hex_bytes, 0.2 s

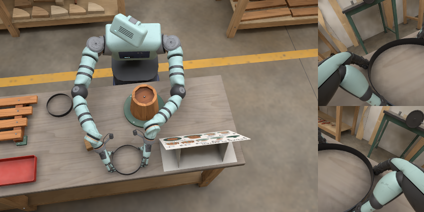R -181 1545 431, 39 92 7, 13 1 -99, 81, tips 11 -11 103, 17 89 104, 3 90 105. L -34 1544 457, -40 91 -8, -23 -1 97, 81, tips 10 11 103, 17 -90 104, 3 -90 105. Base. Camera 2381, 4 89 45, 100 -4 0

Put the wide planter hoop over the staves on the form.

87580672F80080080000080B7F480080080080080C8017FF87E7FF73280080080000080D8037FF800800800800800800800800800
